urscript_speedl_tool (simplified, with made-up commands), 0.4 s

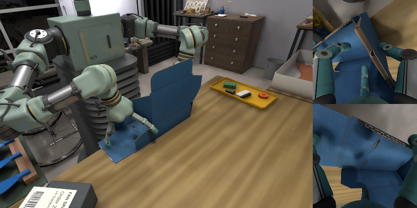R -111 449 514, 26 95 17, 77 -31 56, 142, tips 0 -99 135, 84 49 136, -85 50 137. L 59 409 655, -26 94 -23, 70 34 62, 70, tips 0 43 146, 37 -22 147, -37 -22 146. Base. Camera 485, -3 56 83, 100 5 0

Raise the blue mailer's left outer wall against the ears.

right: speedl(in_tool([0.000, -0.001, 0.000, 0.00, 0.00, 0.00]), a=5)
right: rq_move(0)
right: set_thumb([0.000, 0.003, 0.004])
right: set_index([0.000, 0.000, 0.000])
right: set_middle([0.001, -0.003, -0.002])
left: speedl(in_tool([0.001, 0.048, -0.042, 0.57, 0.00, 0.00]), a=5)
left: rq_move(128)
left: set_thumb([0.000, 0.000, 0.000])
left: set_index([0.000, 0.000, 0.000])
left: set_middle([0.000, 0.000, 0.000])
set_base([0.000, 0.000, 0.000])
